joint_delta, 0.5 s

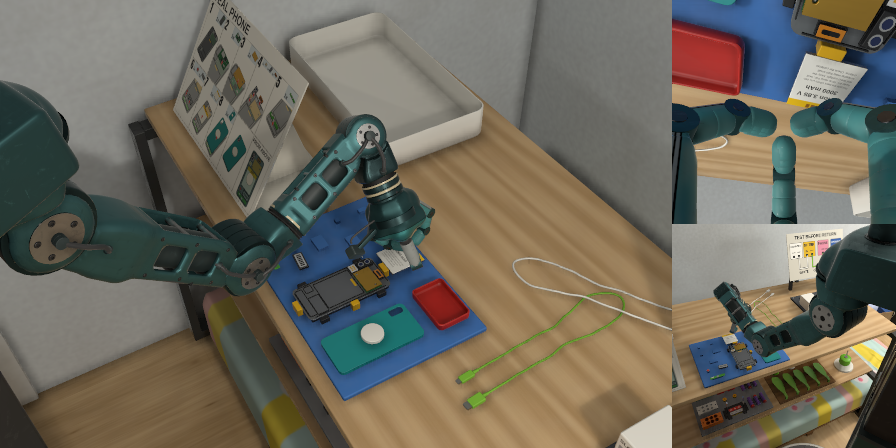R joints 17 37 77 -40 -112 -69, 563 -223 74, 29 -15 -95, 72 68 12, 13, tips 0 -15 136, 13 7 137, -13 7 137. Torso joints 646. Base. Camera -262 -603 1041, 60 38 -70, 49 -87 -5

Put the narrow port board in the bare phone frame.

R420383659470527114501t500500500i500500500m500500500 B500500500
